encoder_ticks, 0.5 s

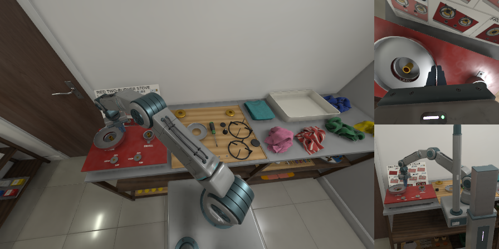R joints -43 58 11 58 -10 64 29, 503 505 127, -1 0 -100, 42 -91 0, 3. Torso joints 554. Base. Camera 0 144 759, 63 -6 -78, -9 -100 0
1553,2714,2172,2712,1937,2779,2377,3,554,0,0,2048

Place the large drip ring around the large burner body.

1555,2713,2170,2731,1935,2753,2378,0,554,0,0,2048
